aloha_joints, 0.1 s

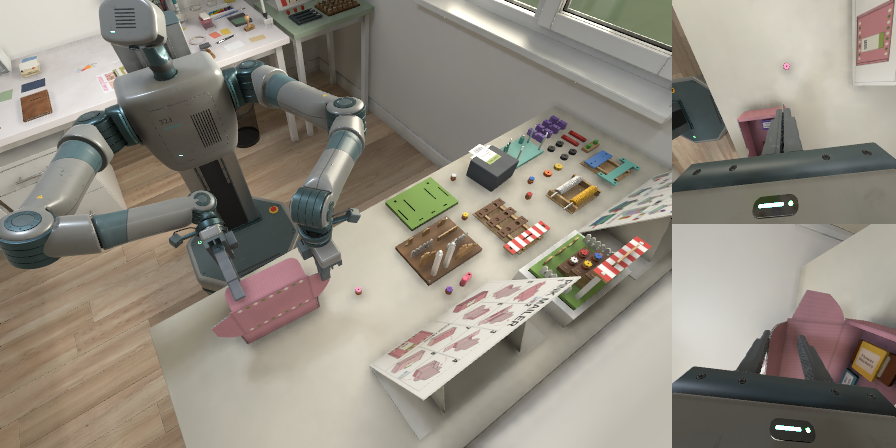R joints 101 23 -111 122 -164 92 20, 717 -62 201, 97 0 -26, -26 -1 -97, 51. L joints 98 20 -87 66 -86 98 -44, 740 139 162, 1 0 -100, 100 0 1, 2. Torso joints 549. Base. Camera 1155 0 941, -55 25 -80, 48 88 -6
[1.707, 0.352, -1.515, 1.150, -1.504, 1.710, -0.764, 0.01, 1.766, 0.409, -1.936, 2.137, -2.859, 1.599, 0.351, 0.40, 0.549, 0.000, 0.000, 0.000]

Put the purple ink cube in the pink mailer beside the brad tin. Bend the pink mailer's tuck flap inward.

[1.706, 0.350, -1.514, 1.144, -1.501, 1.712, -0.768, 0.00, 1.764, 0.410, -1.937, 2.138, -2.865, 1.598, 0.352, 0.42, 0.549, 0.000, 0.000, 0.000]
